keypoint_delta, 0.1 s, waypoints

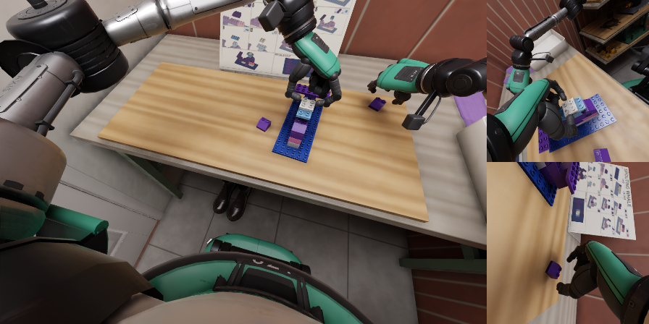R 395 358 411, 44 80 40, -66 0 75, 32, tips 15 14 124, 15 79 125, 6 43 74, -10 40 66, -21 39 59. L 136 291 312, -6 99 -14, -91 0 40, 20, tips 17 -23 107, 17 -71 107, 6 -45 64, -9 -42 57, -22 -41 51. Base. Camera 420, -4 87 49, 100 4 0

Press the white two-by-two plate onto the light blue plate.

R501500499502500497496499503t500500500i500501500m500500500r500500500l500501499 L494493485516502528508502532t500500500i500499500m500501505r499500503l501501504 B500500500
